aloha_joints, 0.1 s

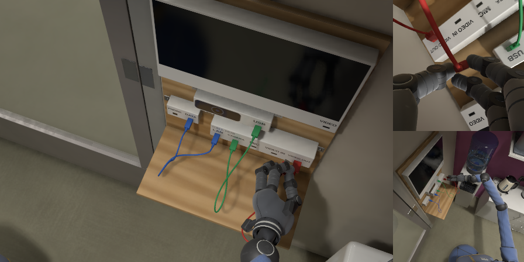R joints 87 12 -45 82 -68 -11 34, 925 241 269, 39 81 -43, -59 58 56, 3, tips 0 -15 177, 15 20 178, -15 0 175. Torso joints 382. Base. Camera 677 -167 1398, 4 43 -90, 100 -8 1
[1.519, 0.207, -0.792, 1.429, -1.189, -0.185, 0.593, 0.02, 0.000, -0.015, 0.177, 0.015, 0.020, 0.178, -0.015, 0.000, 0.175, 0.382, 0.000, 0.000, 0.000]

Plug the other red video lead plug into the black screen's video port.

[1.580, 0.187, -0.786, 1.288, -1.183, -0.071, 0.435, 0.00, 0.000, -0.007, 0.174, 0.015, 0.006, 0.174, -0.015, 0.000, 0.175, 0.382, 0.000, 0.000, 0.000]
